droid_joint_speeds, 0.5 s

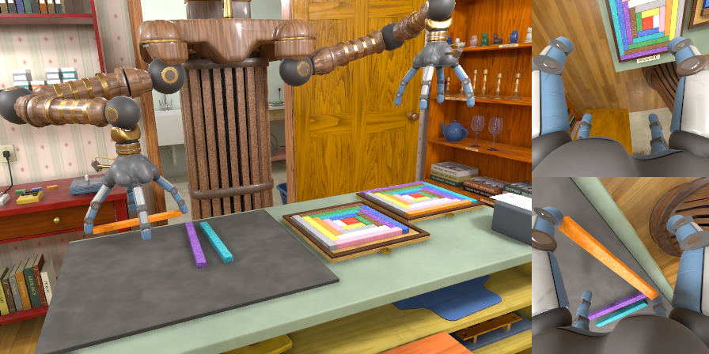R joints 84 82 -99 133 78 -89 -48, 466 -384 50, 0 0 -100, -15 99 0, 195, tips 0 -121 172, 108 0 178, 1 121 172, -109 0 178. L joints 97 103 -76 117 108 -96 148, 465 552 298, 0 0 -100, 57 -82 0, 195, tips 0 110 179, 110 0 179, 0 -110 179, -110 0 179. Torso joints 318. Camera 1461 -349 418, -91 30 -27, 32 95 -4

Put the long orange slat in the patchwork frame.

[-0.25, -0.01, 0.14, -0.04, 0.09, -0.10, 0.73, 0.00, 0.000, 0.000, 0.000, 0.000, 0.000, 0.000, 0.000, 0.000, 0.000, 0.000, 0.000, 0.000, 0.00, 0.00, 0.00, 0.00, 0.00, 0.00, 0.00, 0.00, 0.000, 0.000, 0.000, 0.000, 0.000, 0.000, 0.000, 0.000, 0.000, 0.000, 0.000, 0.000, 0.000]
